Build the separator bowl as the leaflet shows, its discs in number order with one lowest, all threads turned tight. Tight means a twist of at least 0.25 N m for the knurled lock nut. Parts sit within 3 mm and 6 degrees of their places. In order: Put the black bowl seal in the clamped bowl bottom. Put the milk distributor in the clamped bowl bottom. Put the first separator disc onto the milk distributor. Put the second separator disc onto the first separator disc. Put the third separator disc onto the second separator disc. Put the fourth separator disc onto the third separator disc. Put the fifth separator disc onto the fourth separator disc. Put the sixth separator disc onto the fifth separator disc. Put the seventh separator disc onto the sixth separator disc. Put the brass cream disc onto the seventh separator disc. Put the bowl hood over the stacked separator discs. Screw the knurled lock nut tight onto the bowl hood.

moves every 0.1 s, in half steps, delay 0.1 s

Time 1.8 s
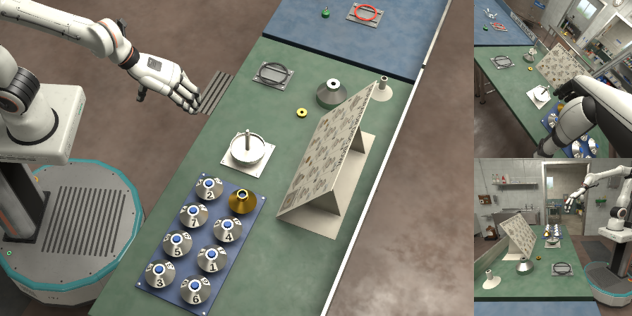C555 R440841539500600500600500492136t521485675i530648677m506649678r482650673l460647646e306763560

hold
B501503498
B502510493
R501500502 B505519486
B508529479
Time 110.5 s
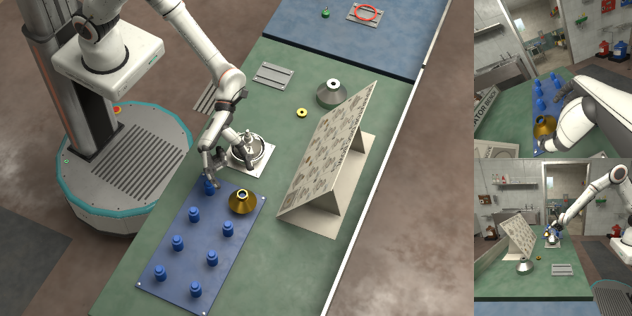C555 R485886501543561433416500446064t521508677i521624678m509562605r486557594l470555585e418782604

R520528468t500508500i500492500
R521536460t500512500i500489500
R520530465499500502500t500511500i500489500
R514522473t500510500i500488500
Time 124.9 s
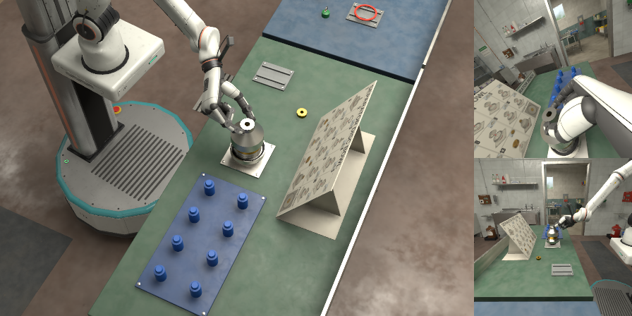C555 R495874538571555456447500415019t520540677i521597678m509564589r486560580l469560572e398768622

R496516502
Rt503528491r500501499
hold
hold
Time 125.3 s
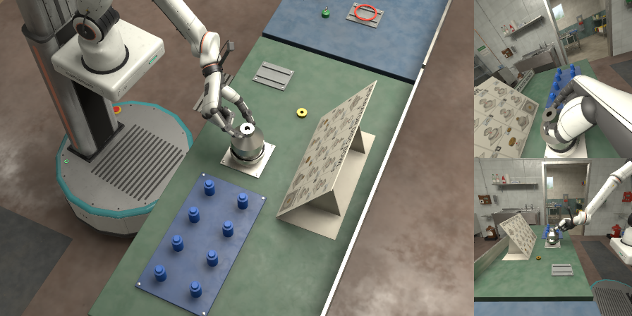C555 R495876538571555456447500415019t520540676i521597678m509564589r486561579l469560572e400768621

R500514500
R500530500
R498532499498500499500
R497522500
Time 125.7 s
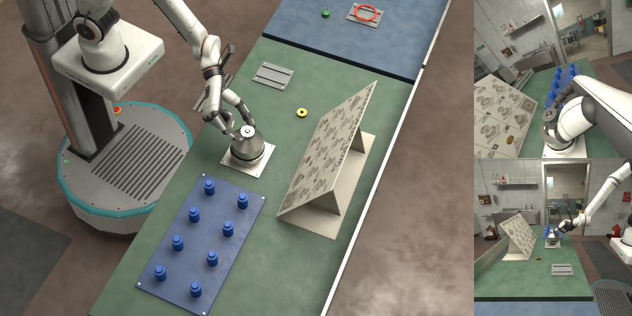C555 R496881538571554455447500415019t520540676i521597678m509564589r486561579l469560572e404770619

R496512502
hold
R497498500
hold
Rt502521494i503480495
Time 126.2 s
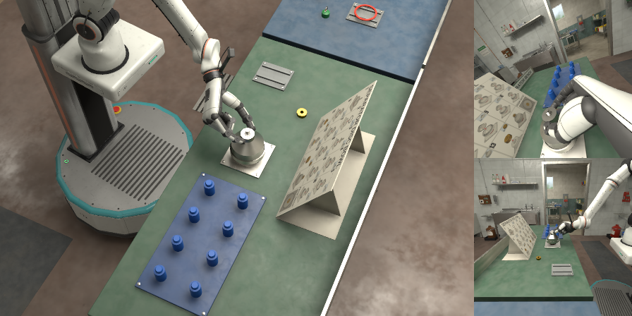C555 R495883538571554455447500415020t520540676i521598678m509564589r486561579l469560572e406771619

Rt501507499i501493499
Rt500499500i500501500
R497496500t500499500i500501500
R496492502t500499500i500502500
R479482514t500498500i500502500
R468468528498494499500t500496500i500503500
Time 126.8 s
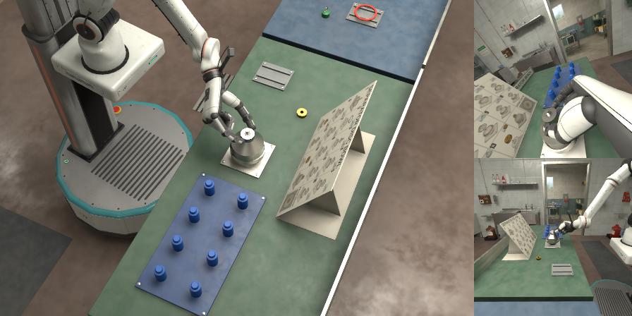C555 R494882539571554455447500415023t520537677i520601678m509564589r486561579l469560572e403770620

R482458539499480502500t500495500m500499502r500499501l500499501
R508458542498466509500t501496500i501500500m500499507r500498506l501498505
R536468535497454518500m500499508r500498505l502496506
R558478527494446524500t501499500m500500509r500498509l500499506
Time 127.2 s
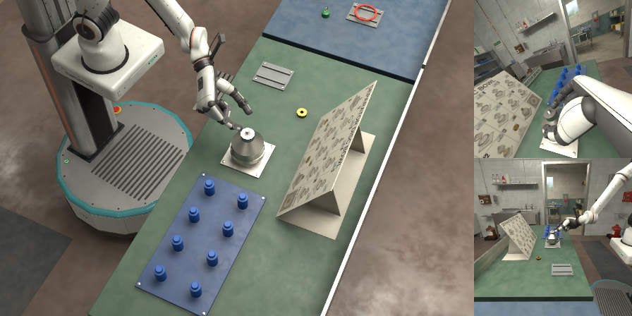C555 R496874549576558471468495405029t521532677i521602678m509563596r486559584l469557576e390765624

R565486520492444527500m500500508r500500505l500499503
R565490520488444529500m500500503r499501505l500500502
R564494519485444529500m500500503r500500503l501500502
R564498519484444531500m500500503r500500503l501500502
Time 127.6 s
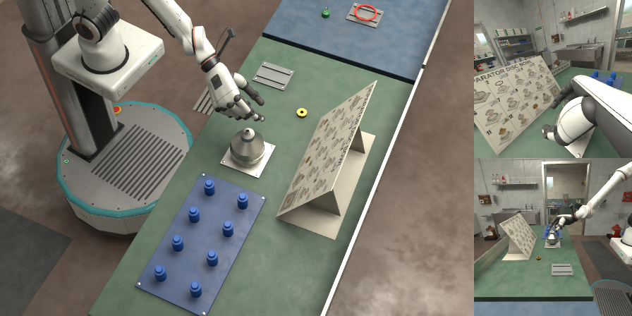C555 R510873555568573496511485402029t521532677i521602678m509562602r486559591l469556580e390765623

R561504519483448532500r500499502l500500502
R562506518481450531500r500499502l500500502
R562514521481448531500l500500502
R560520521484450531500r500499501
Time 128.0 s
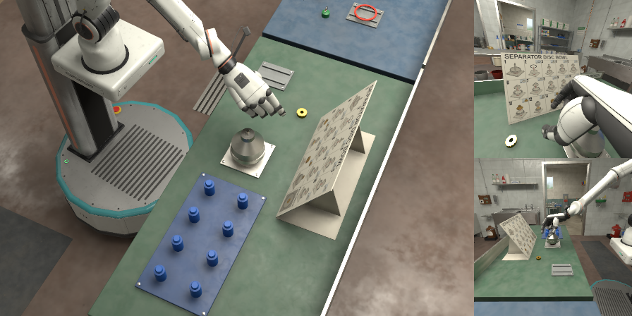C555 R523876559547588508552480417029t521532677i521602678m509562605r486558593l469556583e398768618

R548518517486460525500l501499501
R536514513491468515500l501499501
R530512513491472511500
R530514513493472509500
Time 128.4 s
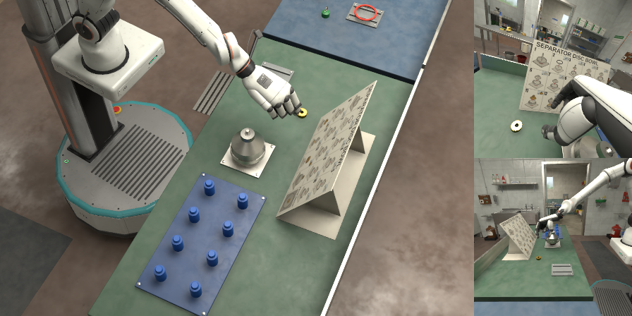C555 R530882562529595510575484435029t521532677i522602678m509562605r486557594l470555584e406772614

R535524514489462514500
R539536515484450521500
R539546515482446524500
R535548514482448524500
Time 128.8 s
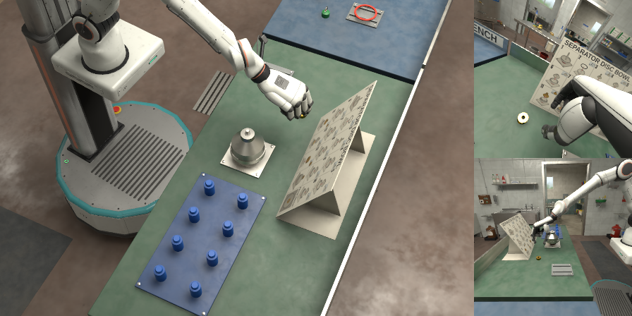C555 R538890565511599506594492466029t521532677i522602678m509562605r486557594l470555584e416779609

R526550512487460517500
R519546508493476509500
R511528506496488505500
R503508502
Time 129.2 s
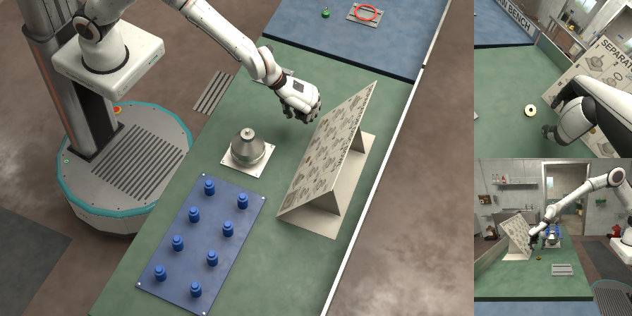C555 R542900567500600500599500487029t521532677i522602678m509562605r486557594l470555584e425787606

hold
hold
R502512517
R506526535
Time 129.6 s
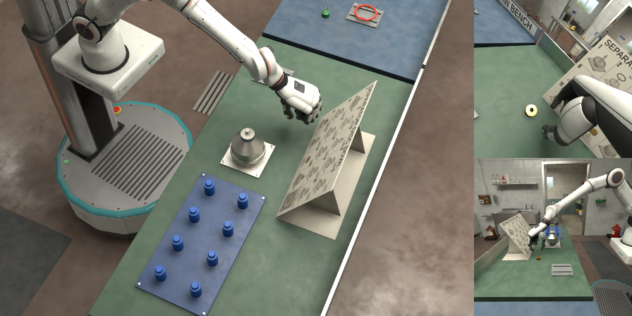C555 R542900568500600500599500487029t521532677i521602678m509562605r486557594l470555584e426787606

R507532543
R507528541501500498500
R503522532
R500516523
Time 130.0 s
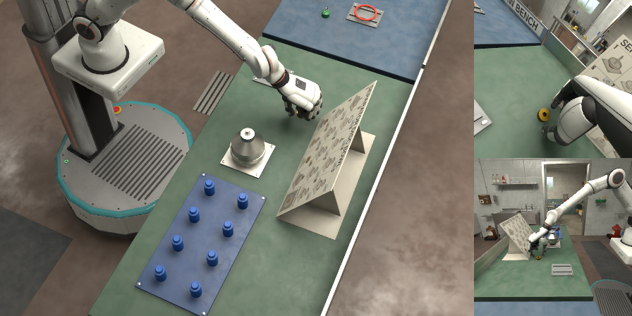C555 R544907577500600500599500488029t521532677i522602678m509562605r486557594l470555584e428788609

R500508513
R499502504
hold
hold
Rt500505500i500495500
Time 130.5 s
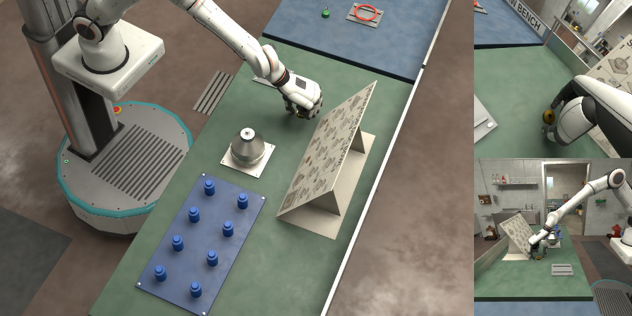C555 R544908579500600500599500488029t521532677i522602678m509562605r486557594l470555584e429789609

hold
Rt500505500i500495500
Rt500504500i500495500
Rt500504500i500495500
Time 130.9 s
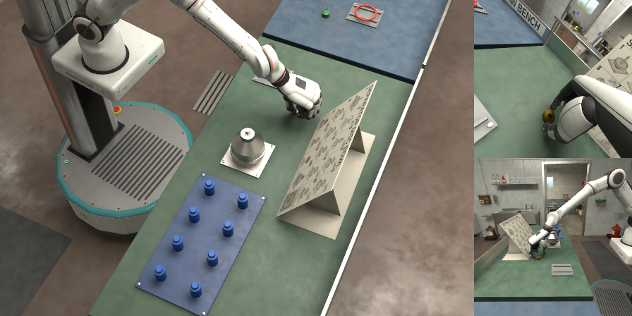C555 R544908579500600500599500488020t521538677i522596678m509562605r486557594l470555584e429789609

Rt500504500i500495500
Rt500505500i500495500
Rt500501500i500498500
Rt500505498i500494498m500500499r500500498l500500499
Rt501510497i501490497m500500495r500500496l501500496
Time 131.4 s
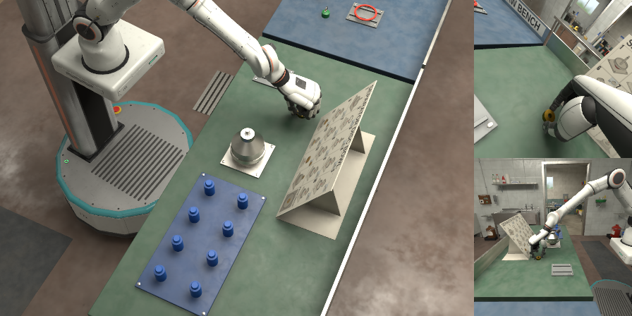C555 R544908579500600500599500488016t521540677i522592678m509562605r486557594l470555584e429789609

Rt501513496i501488496r500500496
Rt501512497m500500495r500500496l501501496
Rt501512497i502488497m500500496r500500496l501501496
Rm500500496r500500496
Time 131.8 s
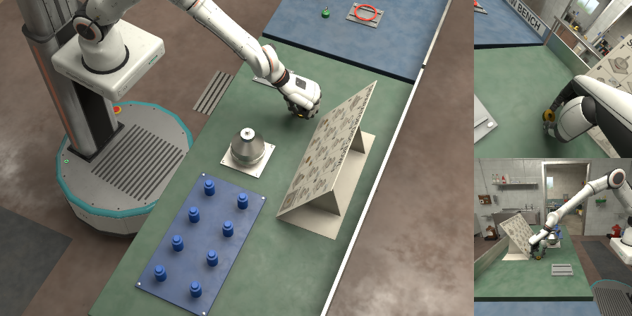C555 R544909579500600500599500488014t522542676i521591678m509563598r486557588l470556579e429789609

Rm500500496r500501496l500501497
Rm500500496r500501496l500501497
Rm500500496r500501496l500501497
R498482499m500500496r499501496l500501497
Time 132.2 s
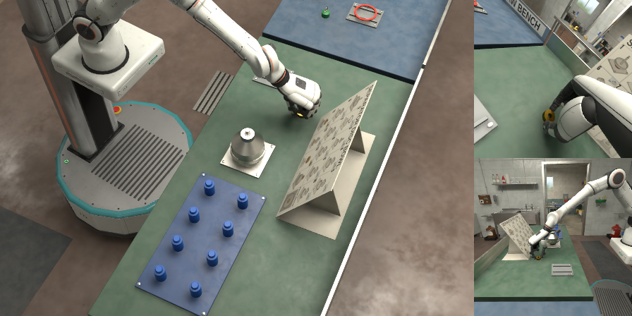C555 R544909579500600500599500488014t522542676i522591678m510563593r486558583l470558575e429789609

R496456499m500501496r499501497
R492428497500496500500
R489408494500490500500r500502499l500501499
R483398487500484500500
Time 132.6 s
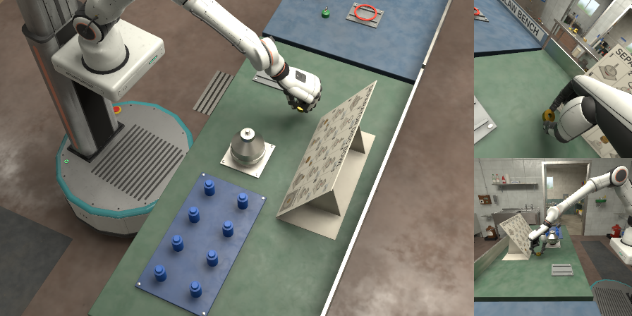C555 R543895578501600500600499491014t522542676i522591678m510564589r486559580l469559573e423784610

R475400480502474501500
R465404470502468501500t500512497r499502499
R455414460502466501500
R444428451502466501500
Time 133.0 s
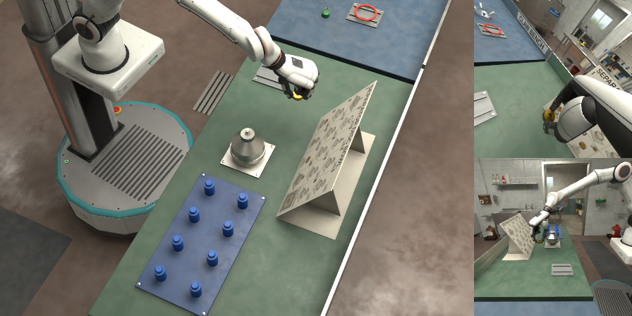C555 R537875572501600500599499513014t521542676i522591678m510564589r485561580l469559572e416779608

R434442444502466501500
R427456438502466501500
R422468434502464501500
R422482434503464502500
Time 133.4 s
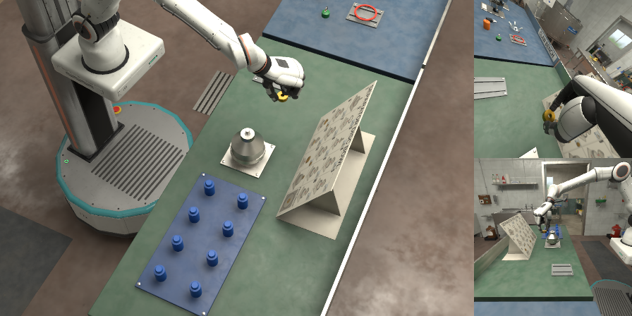C555 R522865559501600499593499538014t521542676i522591678m510564589r485561579l469559572e411778602

R422492432503466502500
R422498432500470503500
R420500433500474503500
R429500442503482502500
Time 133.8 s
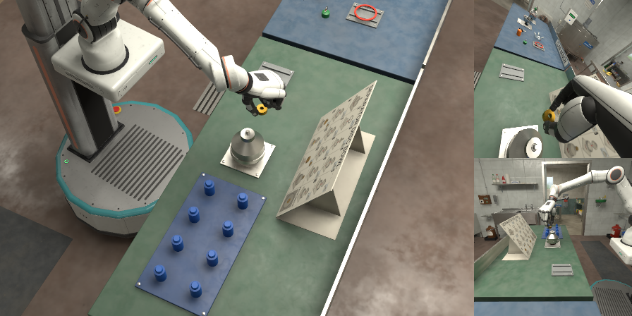C555 R505864544501600499582499558014t521542676i522591678m510564589r485561579l469559572e408781593

R444506454503490502500
R465506470
hold
R496500499
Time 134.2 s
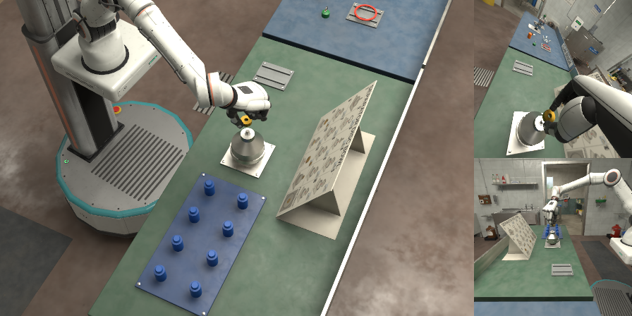C555 R497865537501600501579499561014t521542676i522591678m510564589r485561579l469559572e407783589

hold
R499498502499500502500
R502508501499500502500
R505526496500500503500
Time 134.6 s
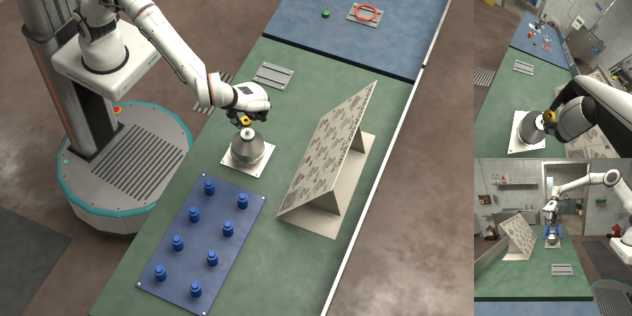C555 R497866537500600500579500561014t521542676i522591678m510564589r485561579l469559572e407783589

R506536495500500503500
R504536495
R501530498
R497524500
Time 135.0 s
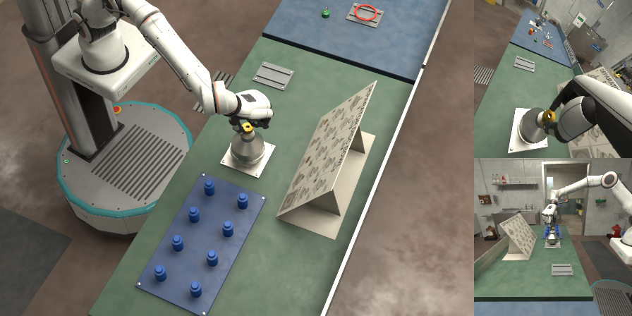C555 R498874536498600501579501561014t521542676i522591678m510564589r485561579l469559572e410786587

R497514500498508499500
R499504502498524499500
R497500500500536500500
R499500502500538500500
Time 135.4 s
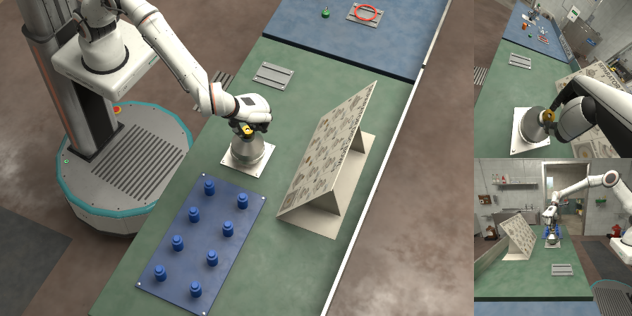C555 R498876536498600501588501548014t519542676i522591678m510564589r485561579l469559572e407783589

R499500502498538499500t504511497
R499500502498538499500
R499498502498530499500
hold
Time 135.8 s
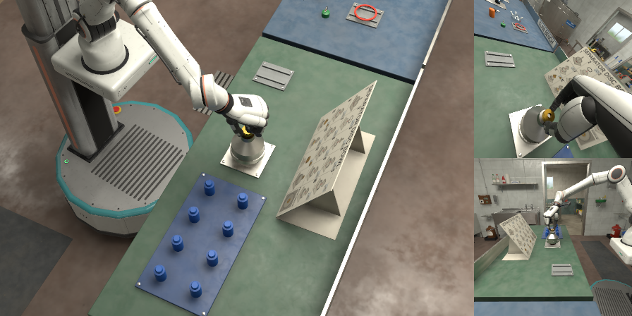C555 R498876535499600501597501523014t520542676i522590678m510564589r485561579l469559572e403778595

R500500503500504500500
hold
hold
R478498493497500498500t501506499i500495499
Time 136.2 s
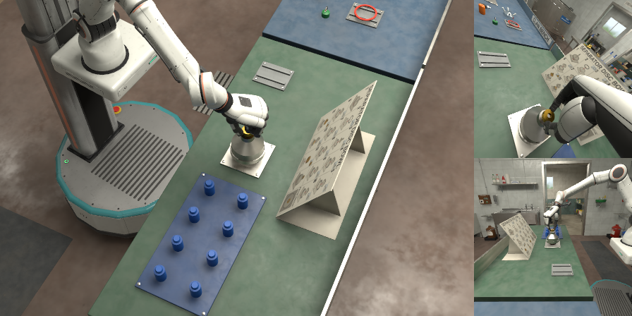C555 R498876535498600501598501522014t520541676i522589677m510564589r485561579l469559572e403778595

R460496479t500501500i500501500
R453496469t499496500
R454500464t499493501i502493498
R459502481499498502500t499495500i502489498
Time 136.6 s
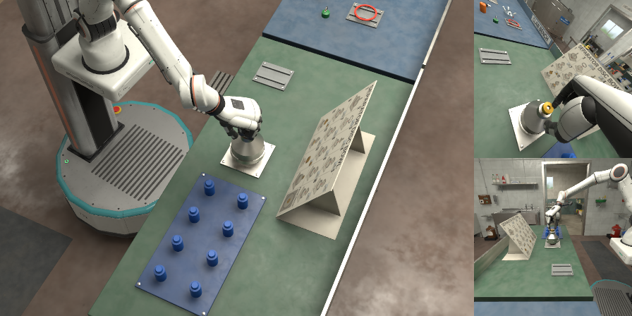C555 R492876530500600500598500521021t520541676i520602679m510564589r485561579l469559572e400777594

R466502504t500496500
R477498523
R487498533i501500500
R497500540i501502500
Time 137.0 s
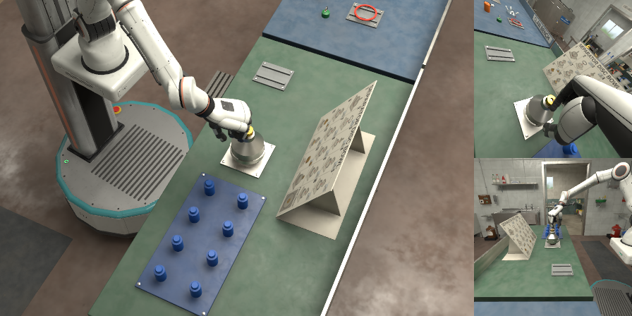C555 R486876532500600499598500522019t520537676i522591677m510564589r485561579l469559572e396774597

R508502542r501500500l499500500
R519502538i500506501
R526500528i500509502
R531498512i499512502
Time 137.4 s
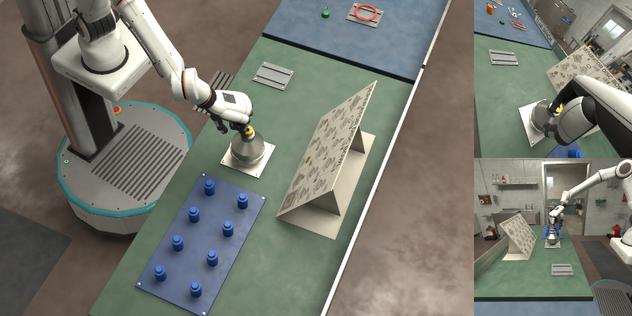C555 R489876540499600499598501522018t520537676i524588676m510564589r486561579l468559572e396773601

R529498495i499512502r499500500l501500500
R522498479i498511502
R513498464
R500498457
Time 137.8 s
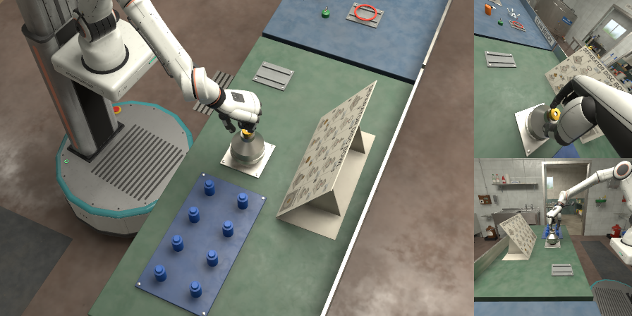C555 R494876537499600500597501523026t520537676i523604679m510564589r486561580l468559572e400775598

R488500457i499496500
R477498464498502499500i499491499
R470498474i500487499
R467498490i501485498
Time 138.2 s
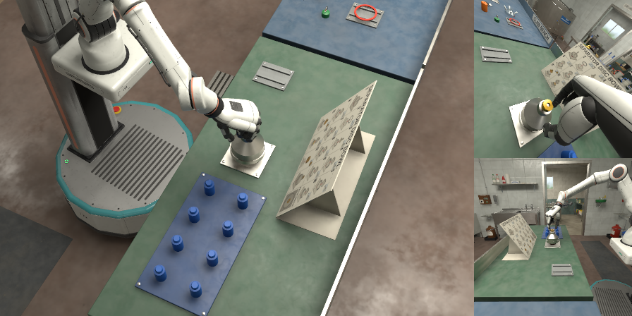C555 R491876529500600500598500522026t520537676i520605679m510564589r486561580l468559572e400777594

R469500507i502485498
R477500523i502489498
R485498532i501497499m500500501r500500501l501500501
R498498539i501501500
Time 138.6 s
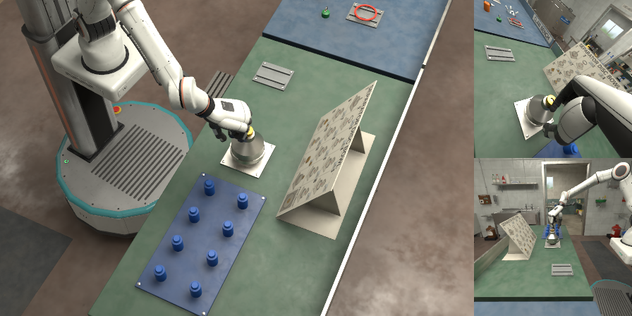C555 R486876533500600499598500522018t520537676i522589677m510564589r486561580l468559572e396774598

R509498537i500503500
R518500532i500506501
R525500527i500509502
R529498512i499512503
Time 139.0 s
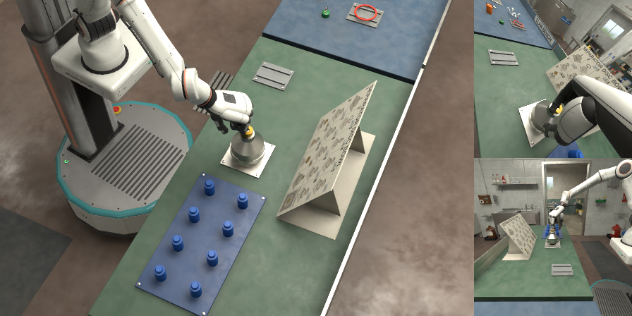C555 R489876539499600499598501522017t520537676i524586675m510564590r486561581l468559573e396772601

R529498495i498514503
R523498477i498512502
R514498463i498510502
R499500456
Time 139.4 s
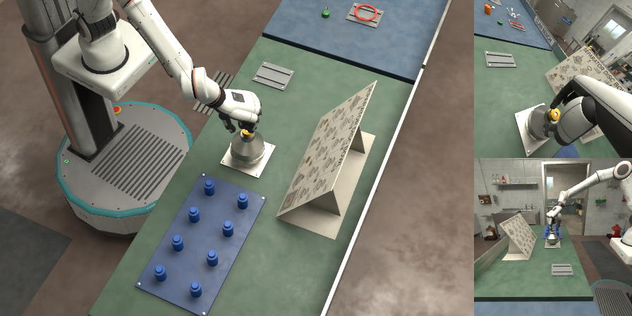C555 R494876537499600500597501522026t520537676i522604679m510564590r486561581l468559573e400775598

R488500457i499497500l500499500
R475498463i499492499
R470500474i500489498
R467500490i501486498
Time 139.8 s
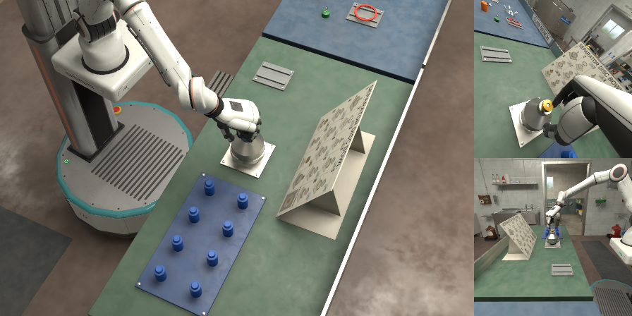C555 R491877529500600499598500522027t520537676i520606679m510564590r486561581l468558573e400777594

R468498505i502486498l500501500
R476498522i503488498
R484500533i502493499l501500500
R498500539
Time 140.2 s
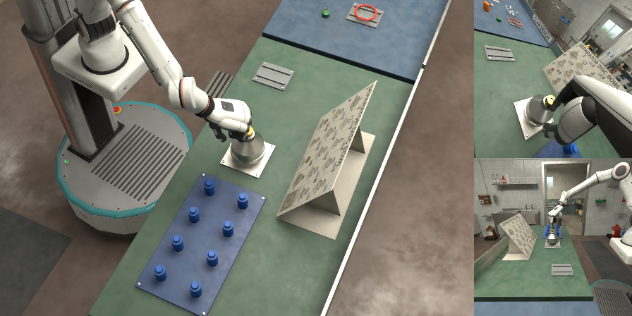C555 R486877533500600499598500521019t520537676i523590676m510564590r486561581l468559573e396774597

R509498537i500501500l501500500
R519500535i500505501
R524498524i500507501
R528498509i499510502
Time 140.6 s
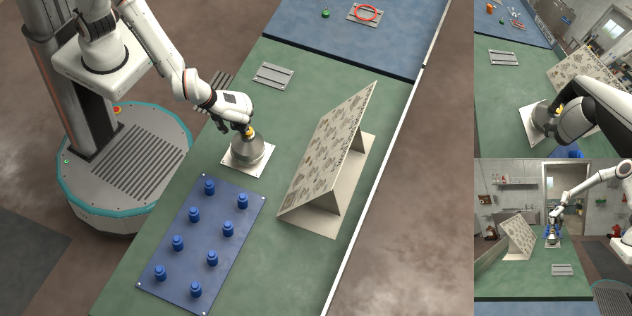C555 R489877540499600499598501522017t520537676i524586675m510564590r486561581l468559573e396773601

R528498494i499512503
R520498478i498512503
R514498465i497512502
R505498471
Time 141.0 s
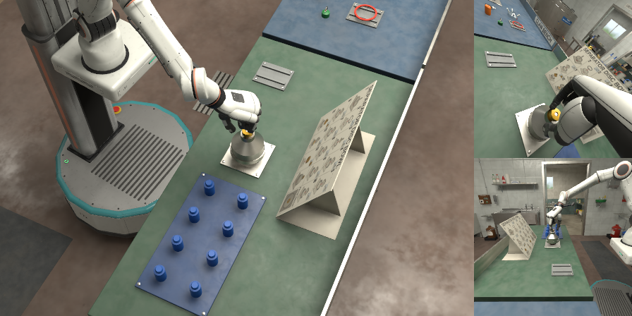C555 R494877537499600500597501523025t520537676i523602679m510564590r486561581l468559573e400775598

Ri498498500
R495498494i499495500
Ri500493499
R495498496i501491498
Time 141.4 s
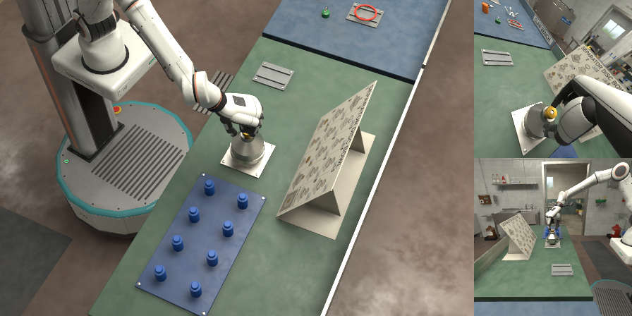C555 R495877536500600500597500522026t520537676i521605679m510564590r486561581l468559573e400776597

Ri501489498
R493498489i501488498
R488500470i501486498
R479502458i502485498
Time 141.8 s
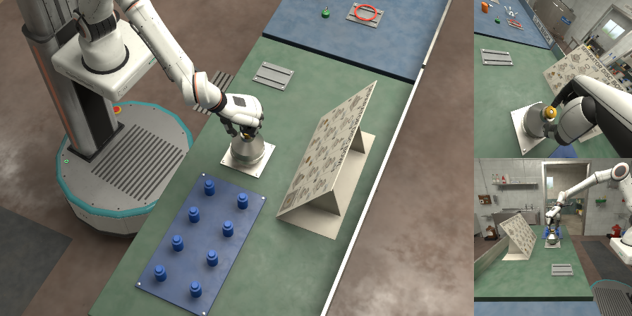C555 R495877534500600500598500522026t520537676i520604679m510564590r486561581l468559573e401776596

R469502461i502483497
R464500477i503483497
R468498495i503487497
R473498509i501500500m500500503r500499502l500499502
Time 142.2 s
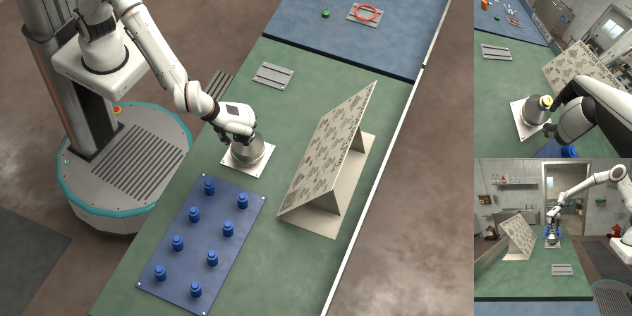C555 R488877528500600500598500522017t520537676i523586676m510564590r486561581l468559573e399777594

R480498522t501499501i499508502m500499507l500498505
R490498533i498511503m499499505r501496506l501497507
R502498537m499497507r501496506l501500505
R511500539i499508501m500498506r500496505l501501504
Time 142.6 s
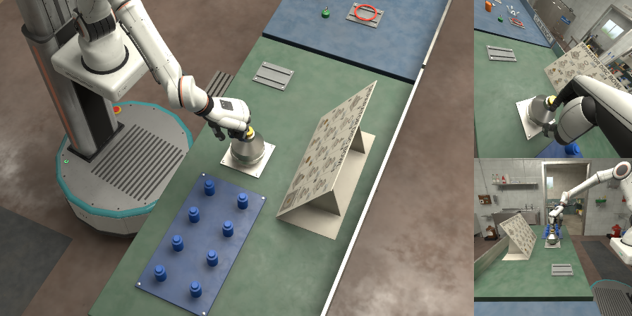C555 R486877534500600499598500521019t521536677i522590677m509562597r487557587l469556580e396773598

R523502536i499510502r499500503l501500502
R530502523i498514502m500501503r499500502
R532500507i497519503m499501502r500501502l501499501
R531498489i496523504m499501502r500501502l501499501
